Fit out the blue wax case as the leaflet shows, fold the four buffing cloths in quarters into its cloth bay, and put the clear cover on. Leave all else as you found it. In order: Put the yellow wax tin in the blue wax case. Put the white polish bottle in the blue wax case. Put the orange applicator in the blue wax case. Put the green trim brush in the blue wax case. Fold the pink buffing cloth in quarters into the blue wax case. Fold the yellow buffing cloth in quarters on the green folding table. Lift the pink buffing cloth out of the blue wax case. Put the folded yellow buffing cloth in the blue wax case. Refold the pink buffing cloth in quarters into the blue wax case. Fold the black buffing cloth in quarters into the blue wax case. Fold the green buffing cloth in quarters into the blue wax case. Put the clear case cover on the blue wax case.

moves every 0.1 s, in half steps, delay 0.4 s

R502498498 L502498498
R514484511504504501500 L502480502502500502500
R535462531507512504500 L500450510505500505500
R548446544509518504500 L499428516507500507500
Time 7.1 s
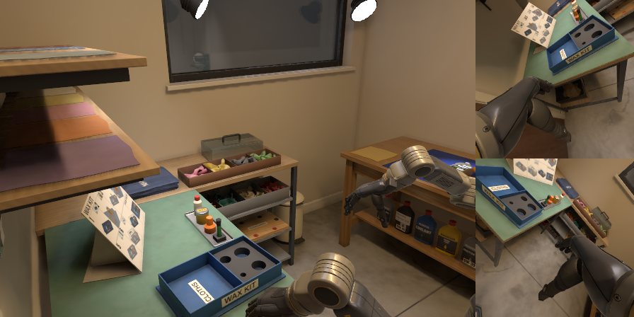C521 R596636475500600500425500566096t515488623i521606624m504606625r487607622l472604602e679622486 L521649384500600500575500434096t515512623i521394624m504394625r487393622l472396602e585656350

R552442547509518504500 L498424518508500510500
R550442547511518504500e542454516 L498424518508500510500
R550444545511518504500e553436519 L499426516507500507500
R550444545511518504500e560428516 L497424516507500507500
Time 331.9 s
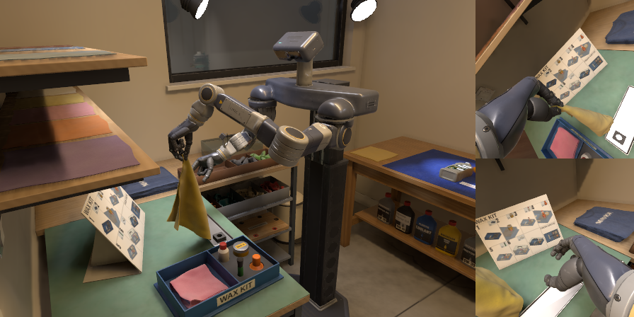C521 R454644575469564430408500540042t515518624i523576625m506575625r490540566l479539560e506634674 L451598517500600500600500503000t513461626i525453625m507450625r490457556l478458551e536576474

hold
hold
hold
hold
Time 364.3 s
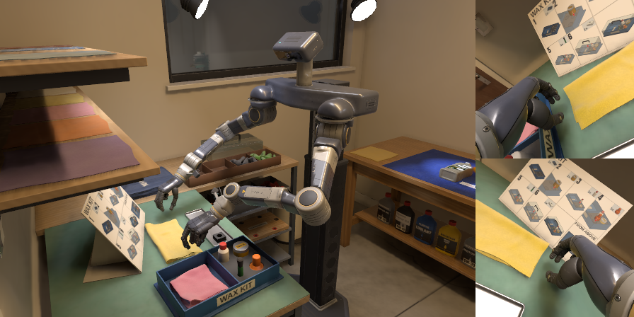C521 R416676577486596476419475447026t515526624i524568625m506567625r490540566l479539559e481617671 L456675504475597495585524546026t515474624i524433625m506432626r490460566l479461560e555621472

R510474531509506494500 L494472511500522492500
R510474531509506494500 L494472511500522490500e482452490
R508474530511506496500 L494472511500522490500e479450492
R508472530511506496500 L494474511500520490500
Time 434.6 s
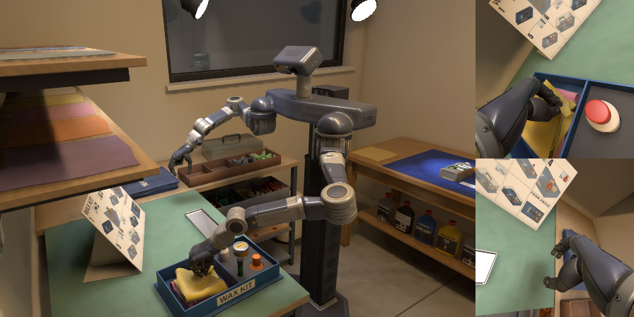C521 R428653614500600500402500480050t515514624i523579626m506579625r491541566l479539559e493591688 L468683473497600500600503493000t514460625i527452625m506448626r490459557l479460552e570614460

hold
Lr500499500
hold
Lr500499500
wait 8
R502488500e496490499 L502490500e498486500
R502472500e496472499 L502474500e498470500
R502458500e496460499 L502458500e498460500
R504452501e498456500 L502452500e498458500
R504454501e498458500 L502454500e498458500
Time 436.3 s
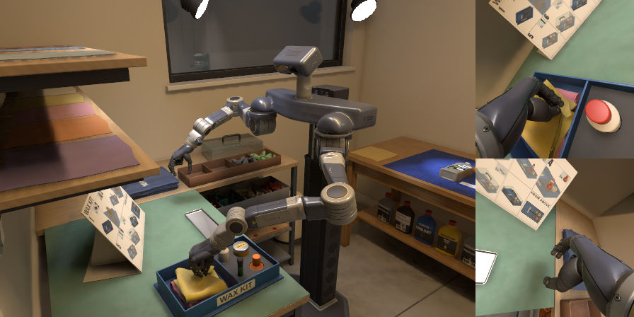C521 R428653614500600500402500480050t515514624i523579626m506579625r491541566l479539559e493590688 L468683473497600500600503493000t514460625i527452625m506448626r490457556l478458551e570613459

R502466500e496464499 L502464500e498464502
R502482500 L502482500e498480502
hold
hold
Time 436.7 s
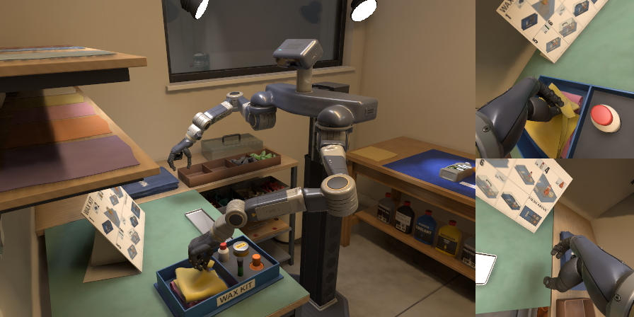C521 R429644614500600500402500480050t515514624i523579626m506579625r491541566l479539559e493581688 L468674473497600500600503493000t514460625i527452625m506448626r490457556l478458551e570604459

hold
R502498500
Rt500504500i500497500m500497500 L502496500
R505498497498502502500t500506500i500495500m500495500 L500486498
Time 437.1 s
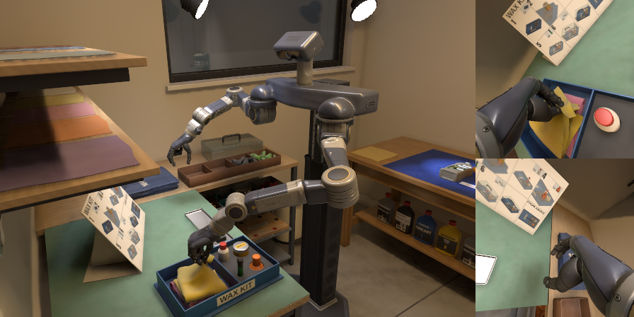C521 R429641614500600500402500480050t515514624i523579626m506579625r491541566l479539559e493579688 L468671473497600500600503493000t514460625i527452625m506448626r490457556l478458551e570601460

R507498493496502501500i500494500m500495500 L498470498
R508496491494502501500t500501500i500499500m500499500 L499454496
R510496490490504500500t501507499i500496499m500496499r500500499 L497442493
R513496488488504500500t500501500i500498500m500499500r500499500 L495436493e497468495
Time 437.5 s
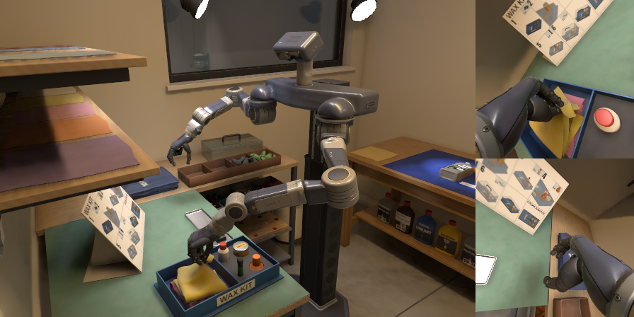C521 R429641613500600499402500481045t515517625i523576626m506576625r491541566l479539559e493579688 L468670473497600500600503493000t514460625i527452625m506448626r490457556l478458551e570601459

R513496484488504500500t500507499i500495499m500496499r500500499l500500499 L495434493e497462495
R514496482488506500500t500499500i500501500m500500501r499500500l500499500 L495434493e495466497
R513496484486506499500t500499500i500501500 L495436493e498468498
R513496484486506499500m500501500l500500501 L495434493
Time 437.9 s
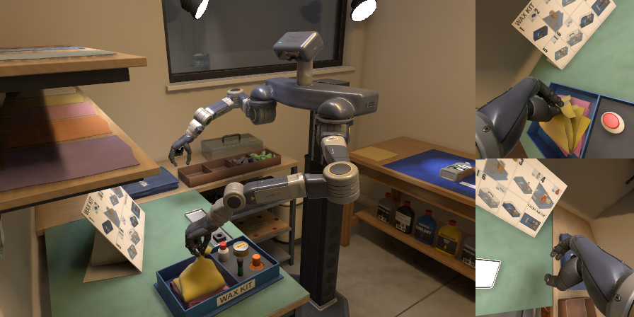C521 R430640611500600493401499483035t515522624i523572625m506572625r491541566l479539559e495581688 L467658472497600500600503493000t514460625i527452625m506448626r490457556l478458551e570595458

R516496483486506499500 L495434493
R516496483486506499500 L495436495
R513496484485506501500 L495436497e489466502
R513496484485506501500 L494434501
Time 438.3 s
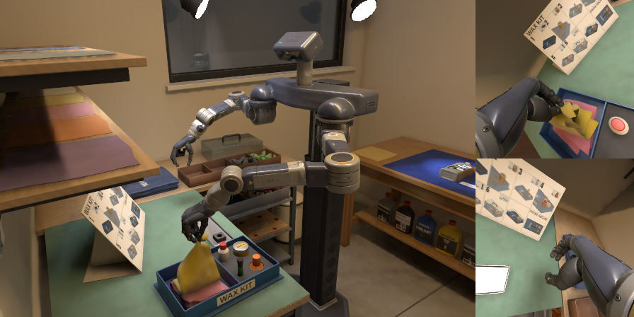C521 R433639606500598483401498488035t515522624i523572625m506572626r490540566l479539559e496585689 L465644470497600500600503493000t514460625i527452625m506448626r490457556l478458551e570588458

R513496484488506500500 L493434503
R514496482488506500500 L493434507
R514498482488504500500e504518501 L492436511500500498500
R515498485486504499500e506514499 L491438513
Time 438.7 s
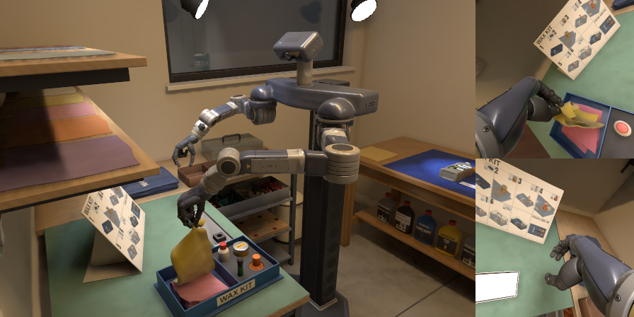C521 R435639602499596472400496493036t515521624i523572625m506572625r490540566l479539560e498590690 L463630469497600500600503493000t514460625i527452625m506448626r490457556l478458551e569581458

R515498485486506499500e506520499 L491438516500498498500e480462510
R513498484486506499500 L491438516e479462512
R513496484486506499500 L490438518e475464513
R516496483488506500500 L489442524500500498500e475468515
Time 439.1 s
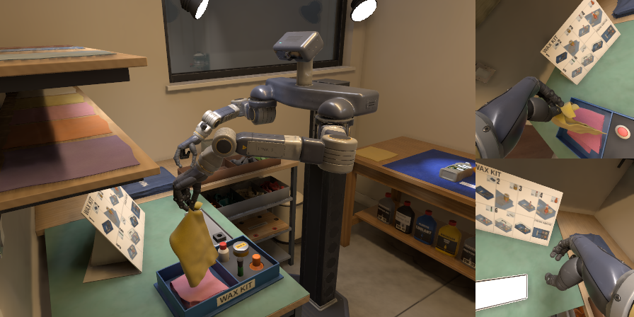C521 R438638598498593463400496497036t515521624i523572625m506572625r490540566l479539560e500594690 L461616471498600500600502493000t514460625i527452625m506448626r490457556l478458551e565575459

R516496483488506500500 L490442531e471476515
R514498482485506501500 L488452540e469492512
R514498482485506501500 L488464549e469496512
R516498483486506499500 L491476557e471488515
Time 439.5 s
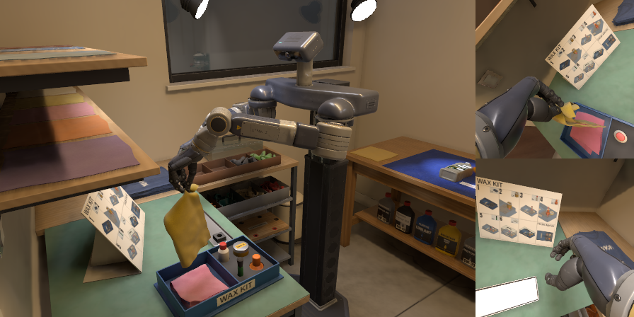C521 R441637594496588453400497503036t515521624i523572625m506572625r490540566l479539560e501600690 L458602476499600500600501494000t514460625i527452625m506448626r490457556l478458551e561566462

R515496485486504499500 L492486562e475482515
R513496484486504499500 L492494564
R514496482486506499500 L492496564500500500500
R516498481487506502500 L492500564
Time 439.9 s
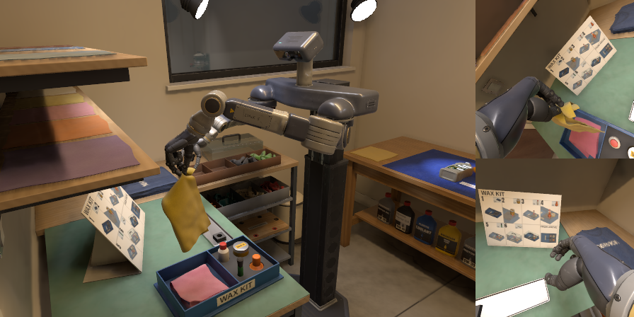C521 R443637589494582444400498507036t515521624i523572625m506572625r490540566l479539560e504607689 L455595487500600500600500494000t514460625i527452625m506448626r490457556l478458551e555564465

R516498483487506502500 L492500564
R513498486488506500500 L492498564e473484521
R511496488490504498500 L494498562e471490521
R510498490492502500500 L496498552e469512514
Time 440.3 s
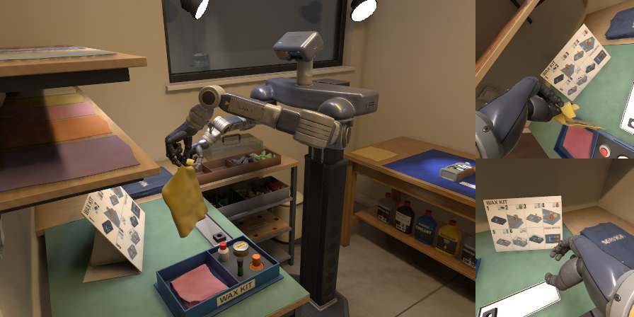C521 R446636585491576436401498511036t515521624i523572625m506572625r490540566l479539560e507614687 L453595501500600500600500494000t514460625i527452625m506448626r490457556l478458551e550561468

R508498491494502501500 L496498540e473514511
R505498495 L500500522
R505498497
hold
